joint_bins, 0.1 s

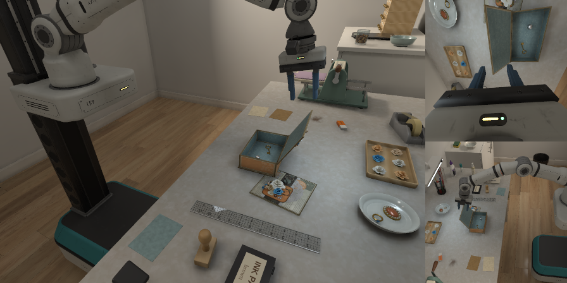R joints -13 62 49 -2 58 102, 814 167 965, 19 1 -98, -98 -3 -19, 48. Torso joints 552. Camera 893 -518 1221, -41 74 -53, 89 46 -4

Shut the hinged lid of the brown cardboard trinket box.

129 133 125 128 126 128 112 128
